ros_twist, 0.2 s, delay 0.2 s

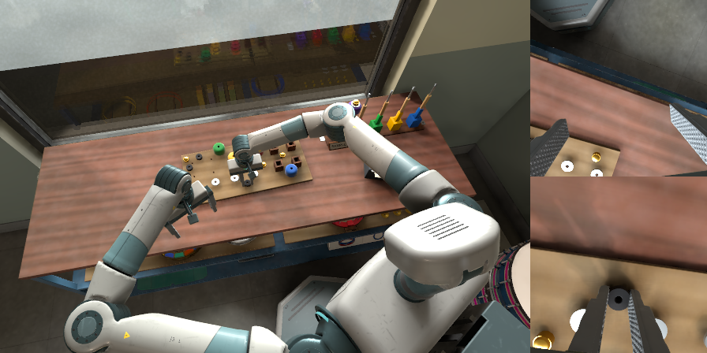R 680 -41 26, 0 0 -100, 44 90 0, 25. L 570 236 252, 0 0 -100, 0 100 0, 128. Base. Camera 143 285 1176, 39 -30 -87, -63 -77 -1

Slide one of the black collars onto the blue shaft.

right_twist: {linear: {x: -0.068, y: -0.147, z: 0.145}, angular: {x: 0.03, y: -0.01, z: -0.10}}
right_gripper: {position: 0.000}
left_twist: {linear: {x: 0.001, y: 0.002, z: -0.001}, angular: {x: 0.00, y: 0.00, z: 0.00}}
left_gripper: {position: 0.128}
cmd_vel: {linear: {x: 0.000, y: 0.000}, angular: {z: 0.00}}
